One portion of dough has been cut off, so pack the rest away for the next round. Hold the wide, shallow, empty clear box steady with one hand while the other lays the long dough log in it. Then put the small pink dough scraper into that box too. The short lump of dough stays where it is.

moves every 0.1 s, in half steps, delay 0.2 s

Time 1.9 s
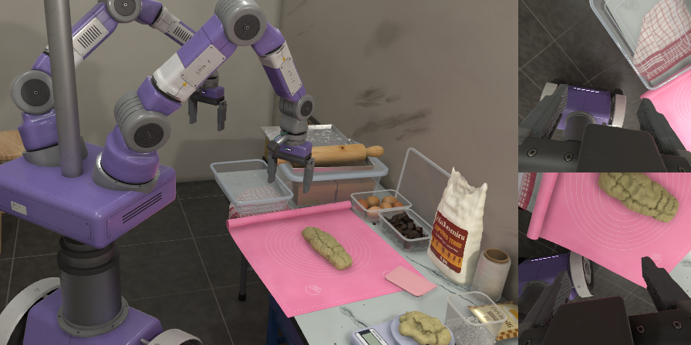C526 R535675588500600500589500454094e498559557 L473664664500600500589500454094e415569633

hold
R500504500 L500504500
R500516500e500516500 L500516500e500516500
R500532500e500534500 L500532500e500534500
R500546500e502544502 L500546500e500544500
R500550500e504546504 L500550500e502544502
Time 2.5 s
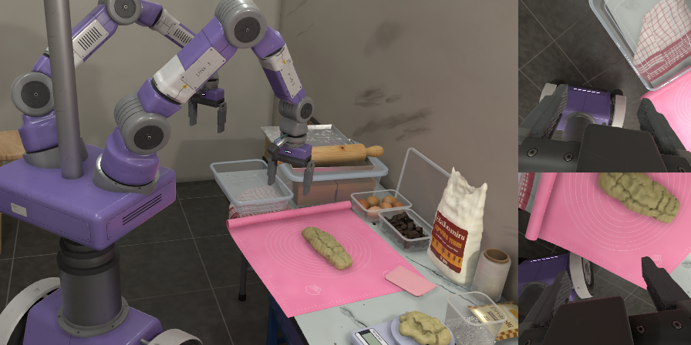C526 R536678587500600500589500454094e498561557 L473667664500600500589500454094e415571634

R500546500e502544502 L500546500e502542502
R500542500e500542500 L500542500e500542500
R500540500e500542500 L500542500e500542500
R500540500e500540500 L500540500e500540500
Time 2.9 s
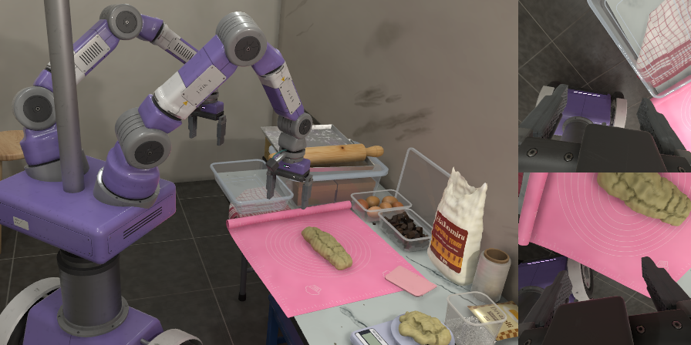C526 R536689587500600500589500454094e499571558 L473677664500600500589500454094e415580634

R500538500e500538500 L500536500e500538500
R500536500e498538498 L500534500e500538498
R500528500e493534495 L500528500e496536498
Re494520497 L500514500e496520498
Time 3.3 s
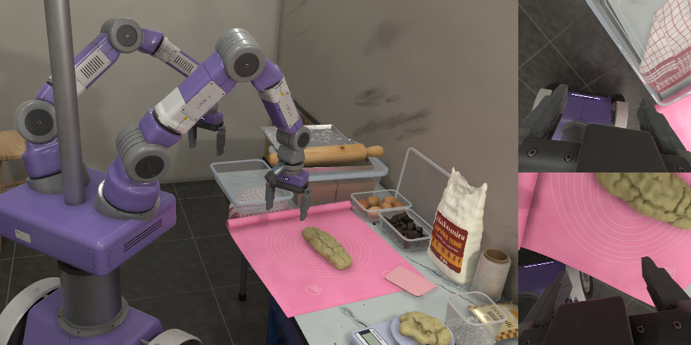C526 R536698587500600500589500454094e499580558 L473686664500600500589500454094e415589634

hold
R500500502
hold
hold
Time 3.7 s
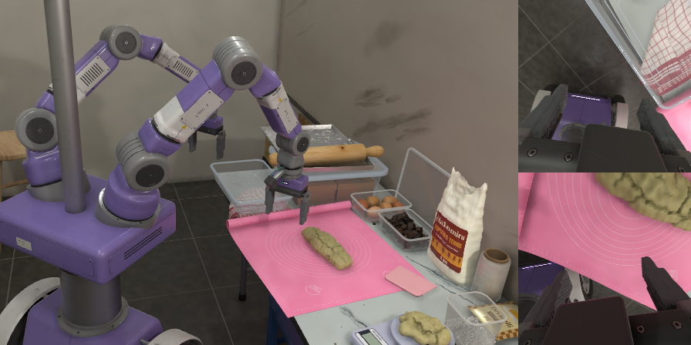C526 R535700587500600500589500454094e498584557 L473688664500600500589500454094e415594633

R510502501500492500500 L501506512502506496460
R522504502500482500500 L505510528503514492460
R537506504500468500500 L510516549506522485460
R551508504500456500500 L513520565510530479500
